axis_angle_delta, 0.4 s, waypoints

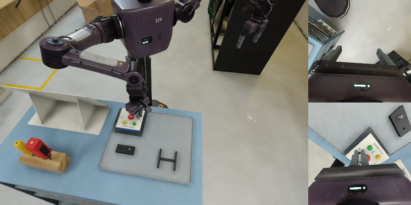R 406 -212 86, 0 -1 -100, 28 -96 1, 8. L 366 464 292, 0 0 -100, 0 100 0, 110. Base. Camera 900 -367 822, -57 28 -78, 45 89 -1

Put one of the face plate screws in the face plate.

right position: 0.0 0.1 -0.5; gripper: 0.0
base: 0.0 0.0 0.0
